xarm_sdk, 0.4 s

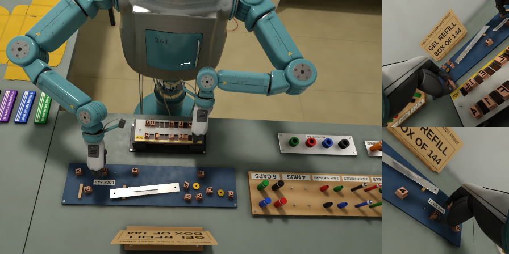R 539 -230 56, 0 0 -100, 100 -4 0, 14, tips 15 27 124, 15 68 126, 6 43 74. L 433 90 121, 2 0 -100, -100 3 -2, 4, tips 15 -34 124, 15 -62 125, 7 -44 64. Base. Camera 860 -15 1017, -46 9 -89, 0 100 10
right.set_servo_cartesian([538.7, -229.8, 55.9, 180.0, 0.1, 87.5])
right.set_gripper_position(122)
right.move_thumb(14.8, 26.9, 124.1)
right.move_index(14.8, 67.9, 125.5)
right.move_middle(5.9, 43.5, 73.5)
left.set_servo_cartesian([433.2, 89.7, 121.1, -179.0, -0.1, -91.5])
left.set_gripper_position(39)
left.move_thumb(15.2, -33.7, 124.0)
left.move_index(15.3, -62.0, 125.4)
left.move_middle(6.5, -44.3, 64.2)
base.move(0.0, 0.0, 0.0)

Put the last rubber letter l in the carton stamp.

right.set_servo_cartesian([538.5, -229.2, 55.8, 179.8, 0.2, 87.3])
right.set_gripper_position(124)
right.move_thumb(14.9, 26.8, 124.1)
right.move_index(14.6, 67.7, 125.5)
right.move_middle(5.9, 43.5, 74.3)
left.set_servo_cartesian([416.4, 78.9, 110.0, -179.2, 0.0, -89.5])
left.set_gripper_position(0)
left.move_thumb(15.9, -41.2, 122.1)
left.move_index(16.1, -54.8, 123.0)
left.move_middle(6.4, -44.2, 63.4)
